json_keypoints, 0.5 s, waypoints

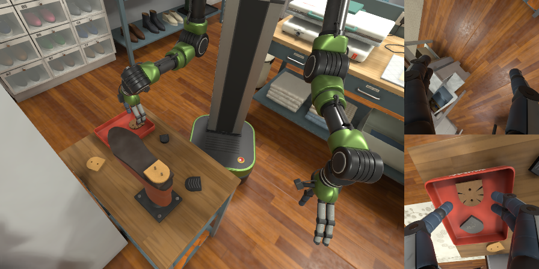R 376 -434 60, 3 -1 -100, 62 79 1, 64, tips 0 -41 145, 12 40 147, -12 41 147. L 727 221 122, 48 0 -88, -88 0 -48, 126, tips 0 75 145, 12 -74 147, -12 -74 147. Base. Camera 979 -114 743, -63 -3 -77, -13 99 7
{"right": {"points": [373.3, -432.9, 180.1, 350.6, -467.0, 59.7, 402.3, -400.8, 60.5], "thumb": [0.0, -40.7, 144.7], "index": [11.5, 40.1, 146.5], "middle": [-11.5, 40.6, 146.6]}, "left": {"points": [669.3, 220.6, 227.1, 662.5, 220.6, 86.8, 790.8, 220.6, 156.5], "thumb": [0.0, 75.2, 145.4], "index": [11.5, -74.1, 146.5], "middle": [-11.5, -74.1, 146.5]}, "base": [0.0, 0.0, 0.000]}

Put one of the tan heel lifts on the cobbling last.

{"right": {"points": [398.7, -441.2, 204.5, 411.6, -475.4, 82.6, 488.0, -460.5, 115.9], "thumb": [0.0, -41.2, 145.7], "index": [11.5, 41.3, 146.5], "middle": [-11.5, 40.2, 146.6]}, "left": {"points": [669.5, 220.4, 227.1, 662.5, 220.4, 86.8, 791.0, 220.4, 156.5]}, "base": [-0.1, -0.1, 0.000]}
